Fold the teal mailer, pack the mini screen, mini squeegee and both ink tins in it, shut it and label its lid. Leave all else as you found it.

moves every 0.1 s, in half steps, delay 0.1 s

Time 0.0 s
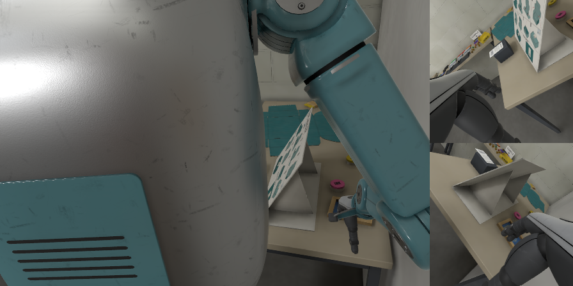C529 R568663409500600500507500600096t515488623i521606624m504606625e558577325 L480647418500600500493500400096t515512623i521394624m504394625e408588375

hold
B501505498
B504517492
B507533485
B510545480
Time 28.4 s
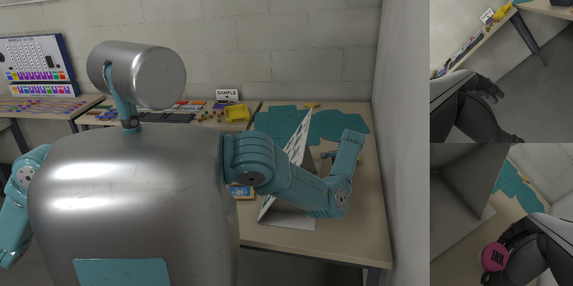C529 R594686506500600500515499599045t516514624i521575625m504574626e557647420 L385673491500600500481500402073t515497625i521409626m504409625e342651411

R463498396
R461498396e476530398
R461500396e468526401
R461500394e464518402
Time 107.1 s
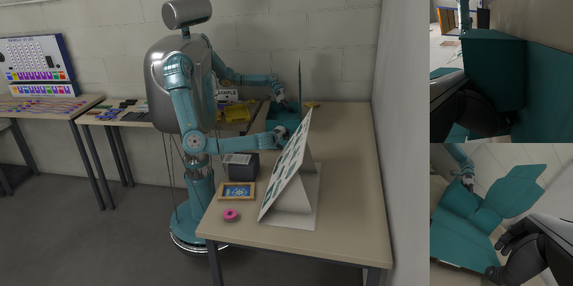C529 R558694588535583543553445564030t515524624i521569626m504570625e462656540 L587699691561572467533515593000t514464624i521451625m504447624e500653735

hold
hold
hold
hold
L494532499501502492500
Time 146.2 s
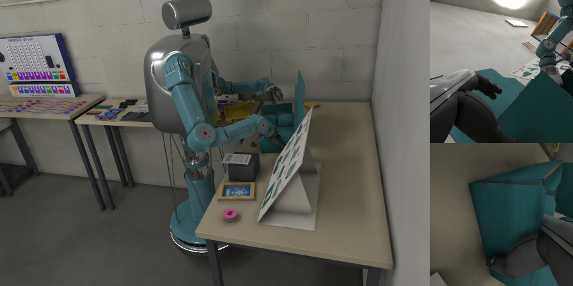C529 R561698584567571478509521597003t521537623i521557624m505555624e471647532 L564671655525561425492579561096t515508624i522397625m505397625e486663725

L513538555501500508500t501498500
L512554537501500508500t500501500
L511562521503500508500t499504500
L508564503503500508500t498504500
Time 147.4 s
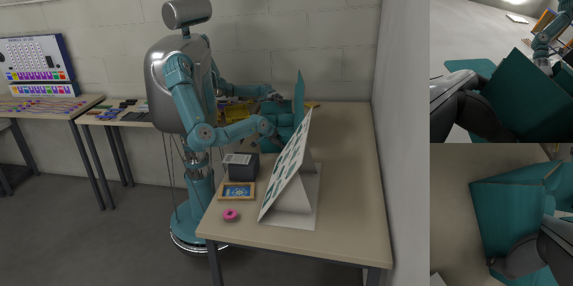C529 R561698584567571478509521597003t521537623i521557624m505555624e471647532 L564681655522562425489578562096t515511623i522397625m505397625e487664722

L489478443496500486500
L494488463t501497501
L500498484t502496501
hold
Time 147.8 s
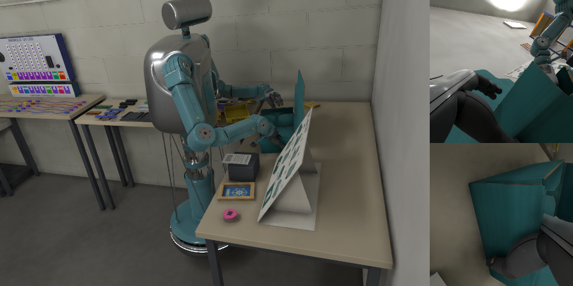C529 R561698584567571478509521597003t521537623i521557624m505555624e471647532 L562675645527559424496580560096t514512623i522397625m505397625e485665718

Lt502496501
Lt502496501
L502502500498500498500t501495501i500505500m500503500
L496502504492500487500t500496501i500510500m500508500
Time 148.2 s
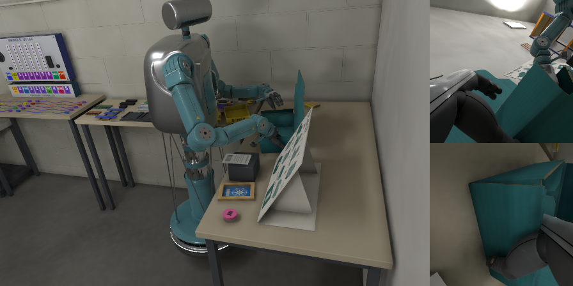C529 R561698584567571478509521597003t521537623i521557625m505555624e471647532 L562676645527559424496580560096t515510623i522397625m505397625e485665718

L491506507487502475500t500497501i500513500m500512500
L489510507486502469500i500513500m500512500
L491510507489502471500i500513500m500512500
L495512505493502475500i500506500m500512500e495502493
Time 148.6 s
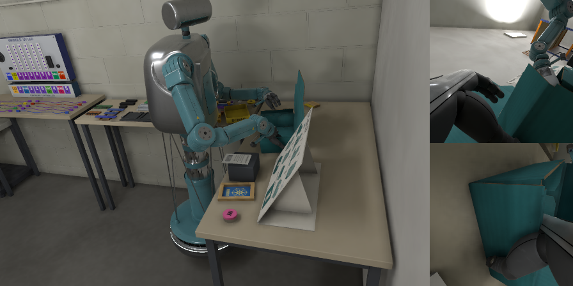C529 R561698584567571478509521597003t521537623i521557625m505555624e471647532 L560676646535548419509584554083t515508624i521411625m505409625e482666715

L498514502496502480500i500505500m500505500e502500500
L500514500500502486500i500504500m500505500e504498504
L504514500505502491500t501495501i500502500m499500500
L508514497511502495500t501492502i500503500m500501500
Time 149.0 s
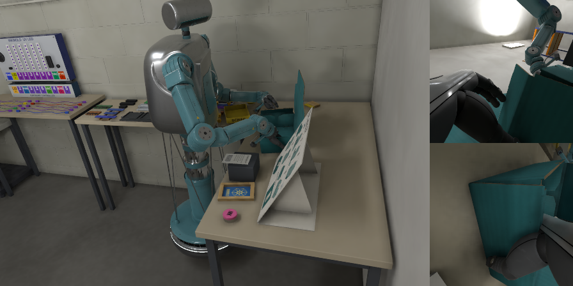C529 R561698584567571478509521597003t521537623i521557625m505555624e471647532 L559677647540540417522584551074t514508624i521419625m505418625e482667714

L509514495518500498500t501492502i500504500m500501500
L509514493524498499500t500494501
L511516491526496501500t500496500
L511518489530496500500t500497500m500501500
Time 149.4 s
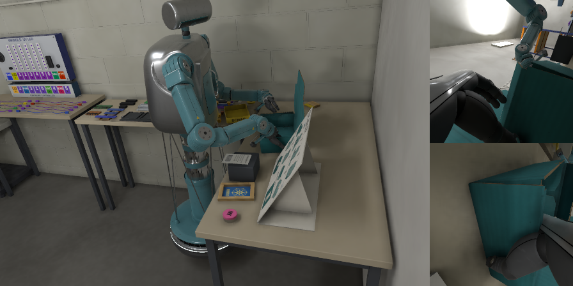C529 R561698584567571478509521597003t521537623i521557625m505555624e471647532 L560680647541546422525577559065t515501626i521422625m504420625e483666716

L511518491534498500500i500502500m500502500
L509516491536498500500t500498500
L509518491534496500500i500503500
L509520493534496500500t500498500m500501500
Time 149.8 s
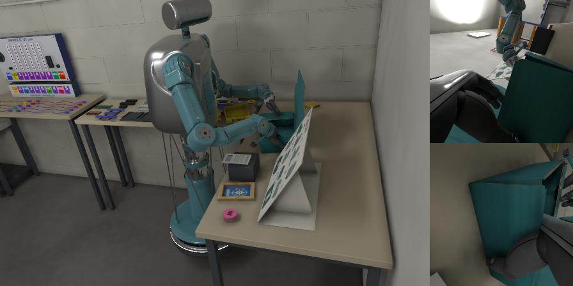C529 R561698584567571478509521597003t521537623i521557625m505555624e471647532 L562684645543565438524559577060t515498626i521424625m504422625e486664721

L509520493534496500500m500501500
L505514495522498499500i500502500m500502500
L504506498t500499500i500502500
L502504500502500502500i500502500
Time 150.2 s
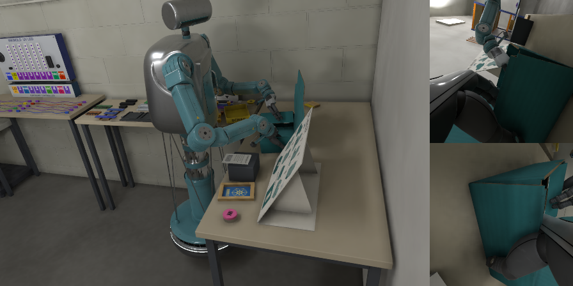C529 R561698584567571478509521597003t521537623i521557625m505555624e471647532 L563688644545577454522540589056t515496626i521425625m504423625e489662723

Lt500499499i500502499
hold
R502502500500500500500 Lt500499500i500503500m500501500
Lt500497500i500504500m500503500
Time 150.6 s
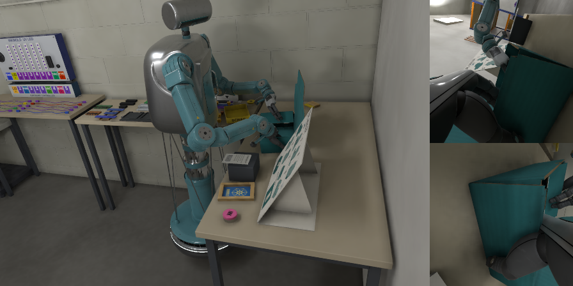C529 R561698584567571478509521597003t521537623i521557625m505555624e471647532 L563688644545577455521540589054t515494625i521426625m504424625e489662723

L502500500i500504500
hold
Lt500496500i500504500m500502500
hold
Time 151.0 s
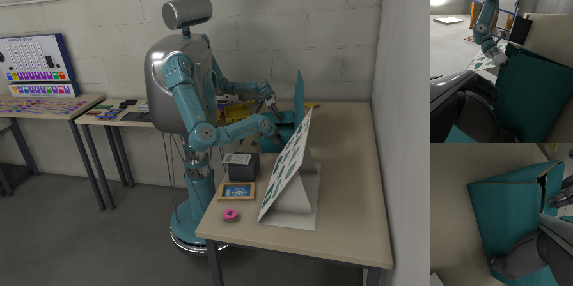C529 R561698584566572479509520598003t520538623i521557625m505556624e471647532 L564688645545577455521540589052t515494625i521427625m504427625e490662723

L502512496512498497500
L501524492525496493500t500495499i500505499m500501499
R502504498 L503530494531492490500m500502499
L505528495527490489500t501495499i500506499m500503499
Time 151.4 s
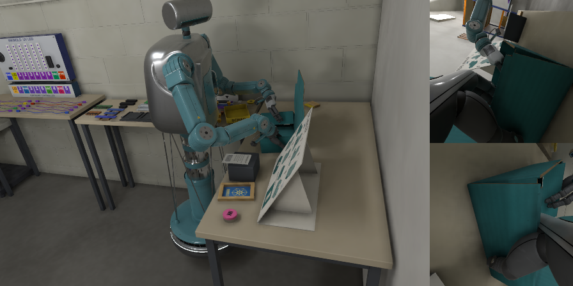C529 R561698584566572479509520598003t520538623i521557625m505556624e471647532 L564690644547580462521531593048t515492625i521429625m504429625e490662723

L506522497521490489500t500494500i500507499m500505500
L504520502517490490500t500494500i500508499m500505500
L504514504511492491500t500493500i500508499m500505500
L502508504507494493500t500492499i500508499m500505500
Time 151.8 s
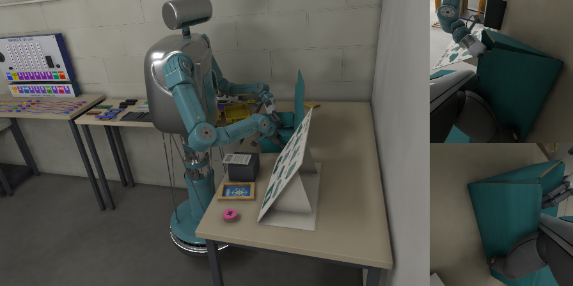C529 R561698584566572479509520598003t520538623i521557625m505556624e471647532 L565695644555581480516514598036t515486624i521435624m505434624e489663720

L502506504505494495500t500491499i500509499m500506500
L505506505505494495500t501490498i500510498m500506499
L505504505t501489498i499512497m500506499
L503500508502500498500t502488498i499513497m500505499
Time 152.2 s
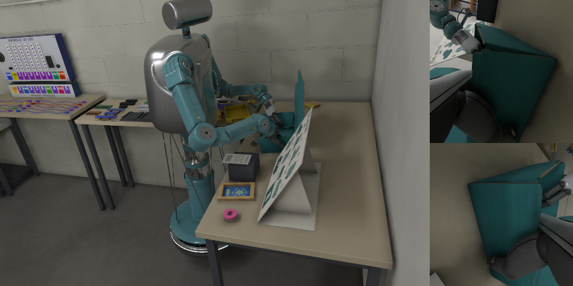C529 R561698584566572479509520598003t520538623i521557625m505556624e471647532 L566696645560579486512509599025t515480624i521439625m505440624e487664719

L503498508498504498500t502488498i499513496m500505499
L503498508494506499500t502487498i499514496m500506499
L503496510492506501500t501487498i499514496m500506499
L503496510492506501500t501485497i499514495m500507498
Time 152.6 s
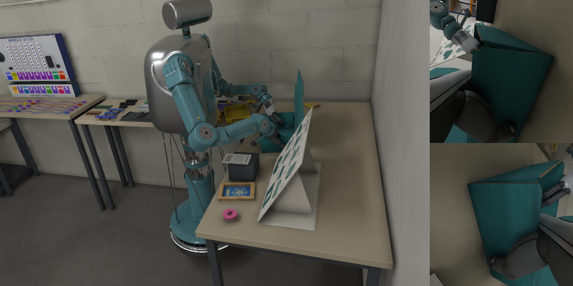C529 R561698584566572479509520598003t520538623i521557625m505556624e471647532 L566696646560578484514510599017t516475623i521444625m504444624e487664721

L503496510492506501500t501485496i500516494m500508497
L503494510492506499500t501484496i500516494m500509497
Rt499518492i499487494m500496498 L503494508492506499500t502484496i499516494
L503494506494504501500t501484496i497515494m501509497
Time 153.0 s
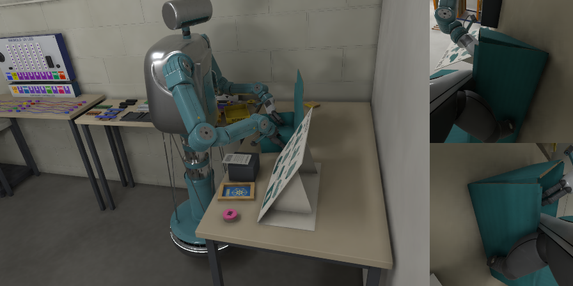C529 R561698585566572479509520598003t520538623i521558625m505556624e471647532 L566696648559577477518515597006t516470623i522449624m504448624e488662725

L502496504496502500500t501481494i496516493m501510496
Lt501480493i496517492m501511495
L502498502498502498500
Lt502478492i496518491
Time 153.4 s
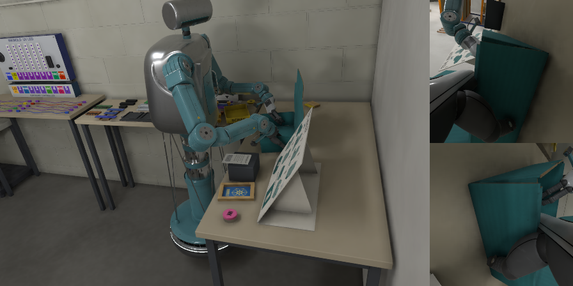C529 R561698585566572479509520598003t520538623i521558625m505556624e471647532 L566695648558577474519518596004t516469623i523451625m505450625e489662726

hold
Lt502476491i497520490m498511493
hold
L500502502505500495500t503475490i497521489m500512493
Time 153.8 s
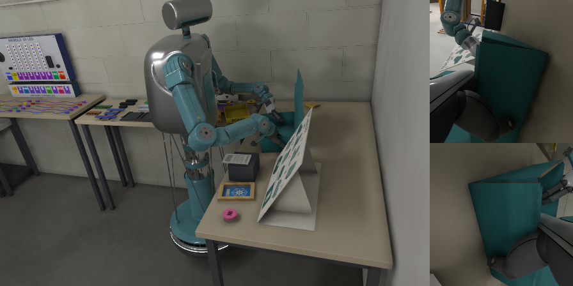C529 R561698585566572479509520598003t520538623i521558624m505556624e471647532 L566695648558577473520518596004t516469623i521451625m504450625e489662726

L500508500513500488500t503473490i497521489
L498512498516500484500
L498514498518500484500t503471488i497522488m503512493
L498520500518500484500i497523488
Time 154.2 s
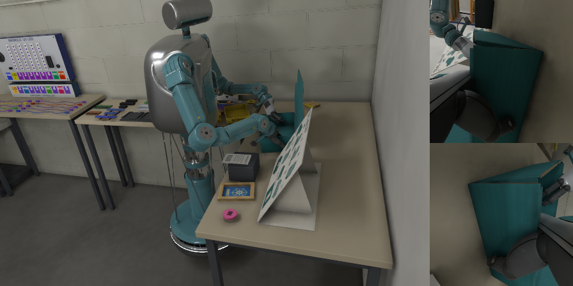C529 R561698585566572479509520597003t520538623i522558624m505556624e471647532 L566696648564574481520508598003t516470624i521452625m502451625e488662725

L498526500518498484500t503469487i497524487m502512493
L498530502520498482500t503467485i497523487m500511494
L498534504520500482500
L499536506514502484500t503465484i497523487m500510494
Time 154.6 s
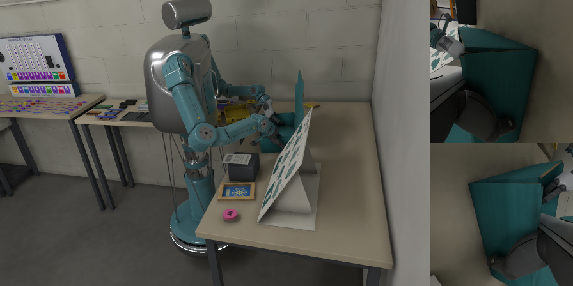C529 R561698585566572478509521597003t520538623i522558624m505556624e471647532 L566697647571570492518493598003t516471624i521453625m504453624e486664721

L501536508t503464483i497524486
hold
L501536510
hold
hold
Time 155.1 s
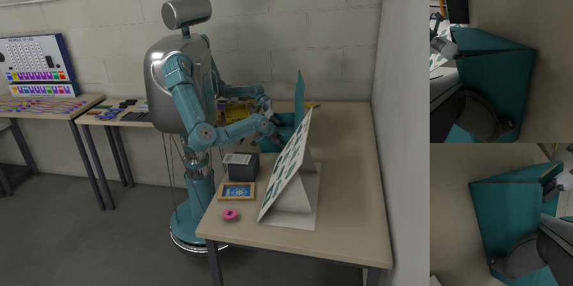C529 R561698585566572478509521597003t520538623i522558624m505556624e472647532 L566697647572569496517488598003t516471624i521453625m505454624e485665719

L503534510501504490500
L505534509500504486500
L507532509498502482500
L509530509497502478500
L509530509499504478500
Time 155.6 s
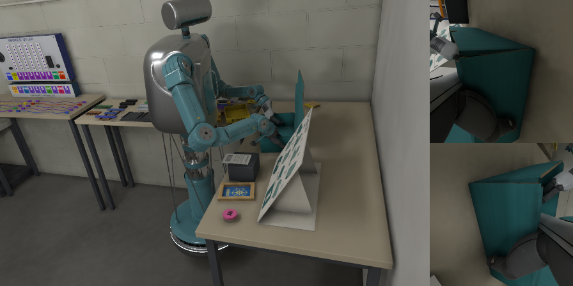C529 R561698585566572478509521597003t520538623i522558624m505556624e472647532 L566697647573568496517488598002t517471624i521453625m505454624e484665719

L509532509
L509532509498504480500
hold
hold
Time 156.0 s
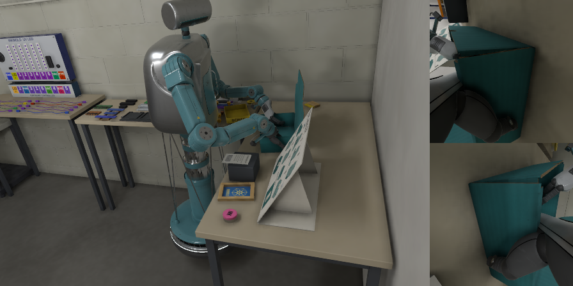C529 R561698585566572478509521597003t521538623i522558624m505556624e471647532 L567697647575566496516488598002t519470624i521453625m505454624e484665719

hold
L507536509t500468486i497522488m500508495
L505538509500506486500t499474490i498517491m500506496
L503540510501506488500t499479493i498514493m500505497
L503540510501504490500t498482494i498512494m500504498
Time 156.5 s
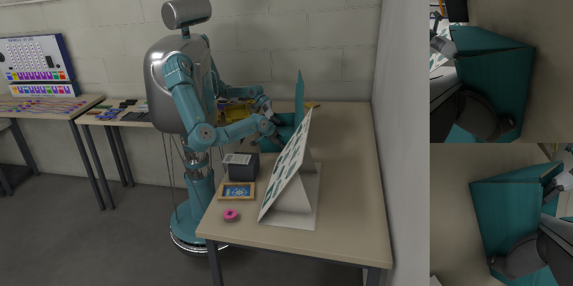C529 R561698585566572478509521597003t521538623i522558624m505556624e471647532 L567697647575566496516488598003t519470624i521452625m505453624e484665719

L501540510499504492500t498485495i499511495m500503498
Lt499486496i497510496m500503499
Lt499487497i494509497m500502499
L503536510501504488500t499488497m500502499
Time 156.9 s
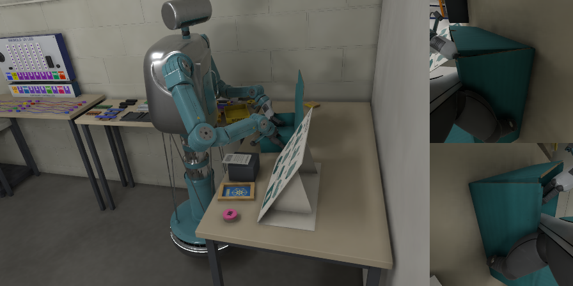C529 R561698585566572478509521597003t521538623i522558624m505556624e471647532 L567697647574568496516488598004t517471624i524451625m504453624e485665719

L503534510
hold
Rt498517493m500495497 Lt500489498i498509497
hold
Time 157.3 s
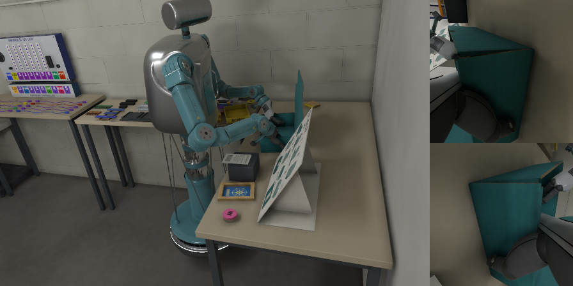C529 R561698585566572478509521597003t521538623i522558624m505556624e471647532 L566697647573568496517487598005t516471624i522451625m504452624e485665719

hold
R502506496 L505518507499502494500
R500508498497502494500 L507506509500502498500t500490497
R491508507498506496500 L512502513497508494500
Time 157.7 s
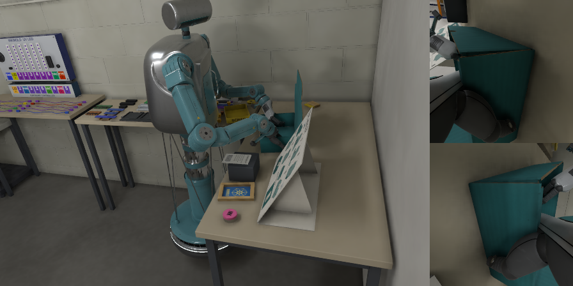C529 R561698585566572478510521597003t521538623i522558624m505556623e471647532 L566698648572570497516487598005t515471624i520450626m504451625e485665719

R482510516498510496500 L511504521497512494500
R476510521499514494500 L509504525499516494500
R474510521499514494500 L511504523500516496500
R483510512497510494500 L508504515
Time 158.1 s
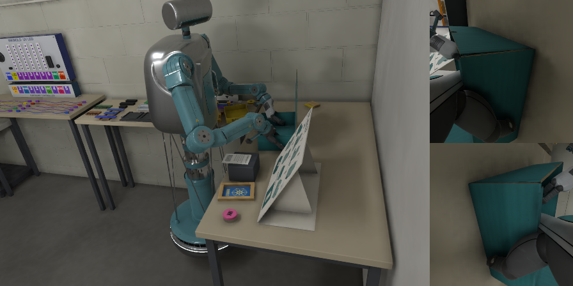C529 R557698589563572473518520596003t520538623i522558624m505556623e468651536 L568697651572569491525487596005t516470624i521450626m504451625e489662724

L505504507
hold
hold
R500500500500500500500 L500500500500500500500
hold
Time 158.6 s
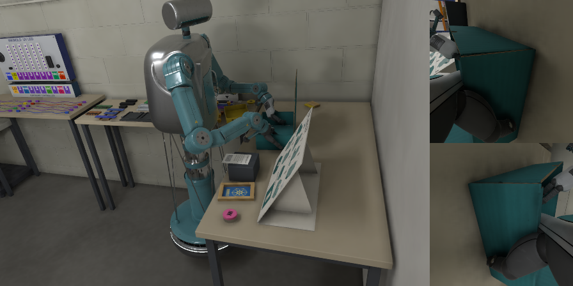C529 R556698590563572471521520596003t520538623i522558624m505556623e467653538 L569697652571569489527487596005t516470624i521450626m504451625e490661727

hold
hold
hold
hold
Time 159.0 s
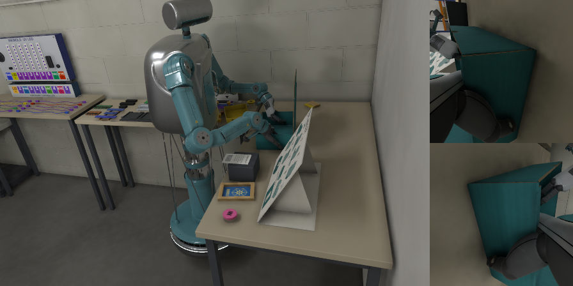C529 R556698590562573471521520596003t520538623i522558624m505556623e467653538 L568697652571570489527488595005t516471624i521450625m504451625e490661727

R500500500500500500500 L500500500500500500500
hold
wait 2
Rt498516494i499488495m500496499 Lt500492498i500508497
Rt499507497i499494498m500498499 Lt500496499i500504498m500501499
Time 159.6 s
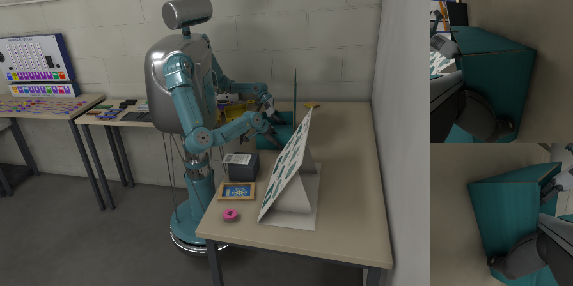C529 R556698590562573471521520596003t520538623i522558624m505556623e467653538 L568697652571570489527488595005t516471624i521450625m504451625e490661727

Rt500499500i500501500m500500499 Lt500501500i499500500m500499500
Rm500501500 Li499499500
Rt500499500i500502500m500502500 Lt500502500i500499500m500498500
Rt500499500i500502500m500502500 Lt500502500i500498500m500498500
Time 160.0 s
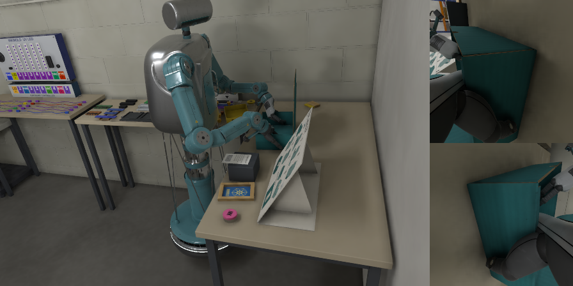C529 R556698590562573471521520596007t520536624i522560625m505557623e467653538 L568697652571570489527488595008t516472624i520449626m504450625e490661727

Rt500497500i500504500m500504500 Lt500504500i500492501m500496500
Rt497488500i500511500m500511501 Lt500509500i500482500m500485500
Rt496482500i500513500m500513501 Lt500516500i500473498m500483500
Rt495482500i500508501m500510502 Lt500522500i500476498m500481501
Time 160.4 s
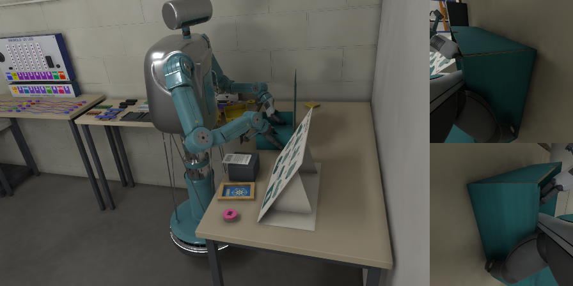C529 R556698590562573471521520596022t519529624i521567625m504565624e467653538 L568697652571570489527488595024t515479624i520440627m504440625e490661727

Rt496489500i500504501m500506501 Lt500525499i501480499m500479501
Rt498499501i500504501 Lt500526497i501484501m500480501
Rt500504500 Lt501520496m500485500
Rt500505500 Lt502512497i500495500
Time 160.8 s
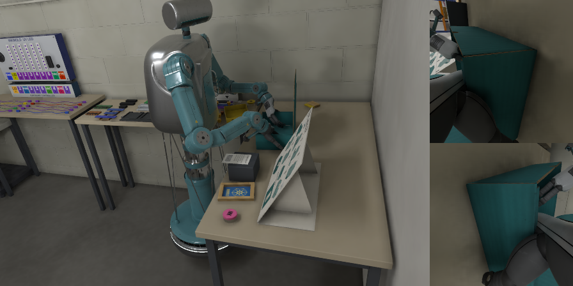C529 R556698590562573471521520596041t515516624i521571625m504573625e467653538 L568697652571570489527488595081t515510623i521413626m504415626e490661727

Rt500503500i500505501 Lt502504499
Lt500498501
Lt498495502
Lt498493502
Ri501504500 Lt498492502
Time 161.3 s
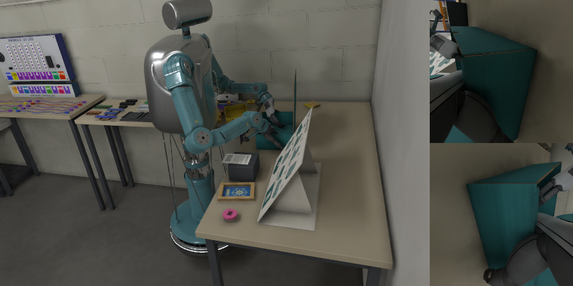C529 R556698590562573471521520596038t515520624i521573626m504573625e467653538 L568697652571570489527488595089t516514622i521410626m504410626e491661727

Lt499492502
Ri501504500 Lt499493502
Lt500495501
Lt500496501
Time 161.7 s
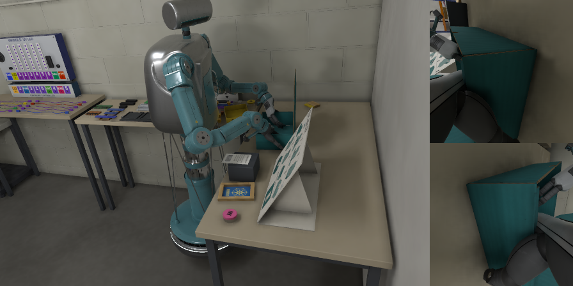C529 R556698590562573471521520596038t515520624i521573625m504573625e467653538 L568697652571570489527488595080t515505624i521410626m504410626e490661727

Lt500497500
hold
hold
Lt500501500
hold
Lt501502500
hold
Ri501503501
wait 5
Lt500501499
hold
hold
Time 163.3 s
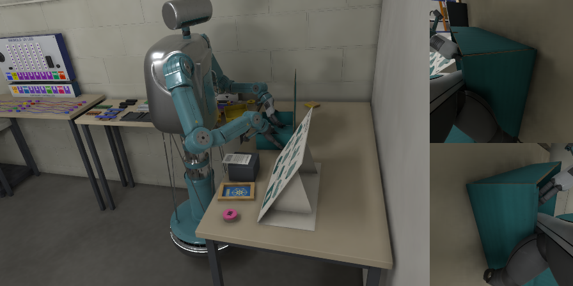C529 R556698590562573471521520596038t515520624i521573626m504573625e467653538 L568697652571570489527488595078t515503624i521410626m504410626e490661727

Lt499500500
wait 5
Lt500499501
hold
hold
Ri501504500
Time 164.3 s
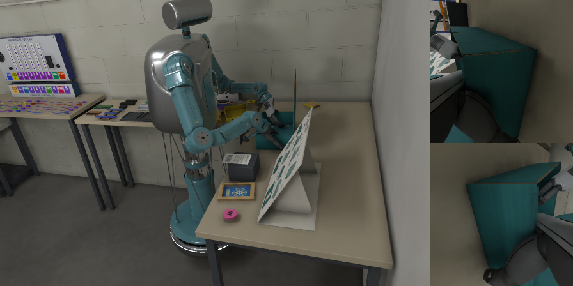C529 R556698590562573471521520596038t515520624i521573626m504573625e467653538 L568697652571570489527488595079t515504624i521410626m504410626e490661727

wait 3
Lt501500500
hold
hold
R496494498508500497500i501503501 L504490504495498505500
R493478495524502497500 L509472511486496516500t500500499
R489458495532504502500i500499500 L510452513483496526500
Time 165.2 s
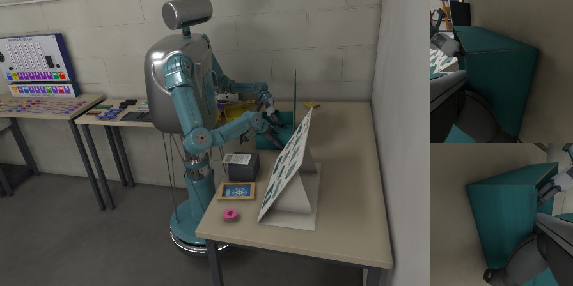C529 R555697590563573474521516596039t515520624i522576626m504573625e466653537 L569696653569571487527491596078t515503625i521410626m504410626e491660727

R486444500535504510500i499497499 L503440512486496532500t500498500
R482430500530504519500 L493430513492496535500t500497500
R475418497523502527500 L484422516498494536500t500496500
R463430474521498528500 L477434531502486532500t500496500
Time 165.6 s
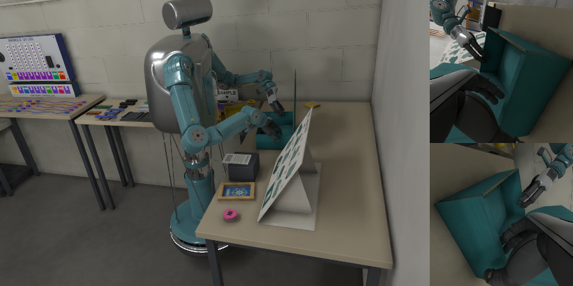C529 R551684591555583491524495597038t515520624i521574625m504573625e464647529 L568683655551584483524506597076t516501624i521410626m504410626e498656730

R453454441527496523500 L474458549499478524500t499496500
R446476416530494519500e438422433 L471484562496470517500e458498539
R444492402532492514500e429426446 L472500568495466513500t500498500e442500541
R448500397529492511500e433436464 L476510571497466512500e438496540
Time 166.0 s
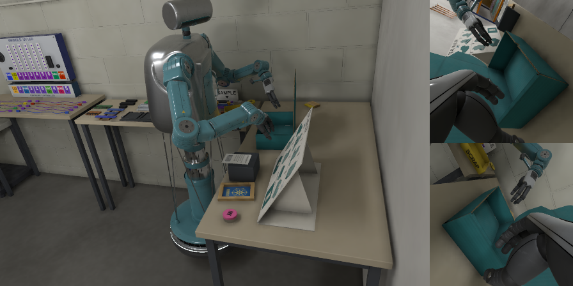C529 R540675578540591510523480595038t515520624i521574625m504573625e458633517 L561675666539592489505510599072t515497624i521410626m504410626e496654737

R450502397525494511500e443450477 L478512571497466512500
R448502401522494512500 L476514571495464511500
R446500402518492512500 L474516572495464511500
R444500402509490511500 L476514571497466512500
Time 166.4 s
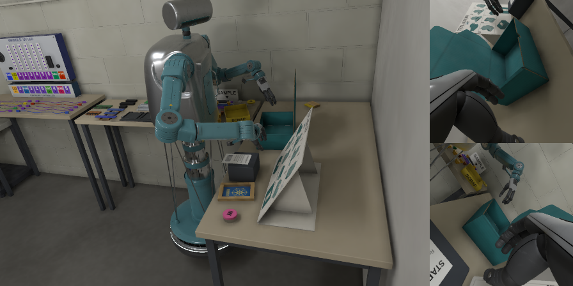C529 R529675557533590528520465591038t515520624i521574625m504573625e445621511 L556678682533594495478513597071t515496624i521410626m504410626e482652745

R444504404503490512500 L476514569497466512500
R445510406498492514500e493464489 L476516571497466510500e435490512
R445514406492492515500e499464490 L476514571497464510500e434492506
R445522408486492516500e503472492 L476514571495464513500e440492503
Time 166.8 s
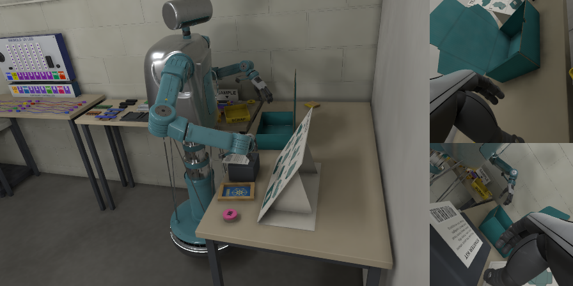C529 R517676537523592531517465592038t515520624i521574625m504573625e442614509 L551681698525597500453512587071t515496624i521410626m504410626e468650750

R447532410482492516500e505482495 L476516571495466513500e444492501
R448544416476492517500 L476516571497466512500
R448554420472494517500 L476514571497464510500
R449560424468496518500 L476514571497464510500
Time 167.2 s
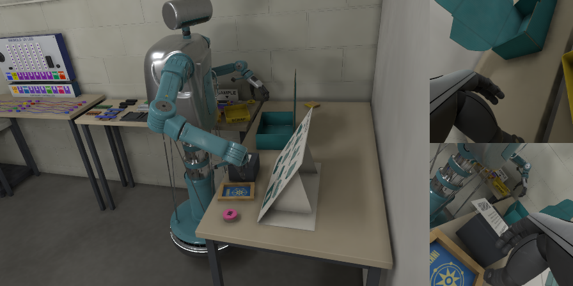C529 R506683517512598518515480597038t515520624i521574625m504573625e442610508 L545684713516599502431510572071t515496624i521410626m504410626e456648750

R451562427468496516500 L476514571497466512500
R468546449475496511500 L476516571495466513500
R485522478 L476516571495466511500
R498504496496500502500 L476514571497464510500
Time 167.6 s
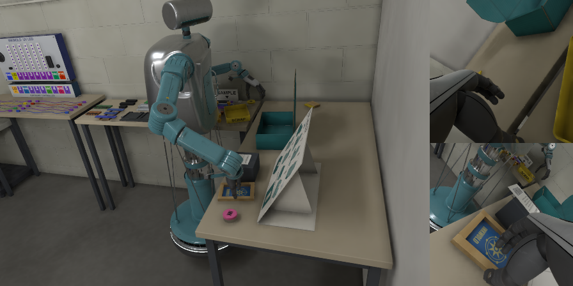C529 R498694504503600500513500599038t515520624i521574625m504573625e443612508 L539687728507600501414505551071t515496624i521410626m504410626e447646749

L476514571497466512500
L482510550497476508500
R500500500 L493504523
hold
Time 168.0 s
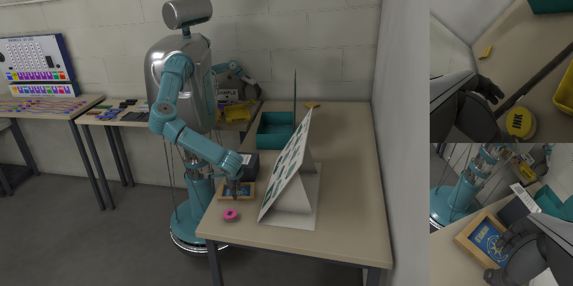C529 R497694504502600499513501599038t515520624i521574625m504573625e443612508 L535690741500600499405501533071t515496624i521410626m504410626e442645748

L500500500502500502500
hold
L502500498500500500500
hold
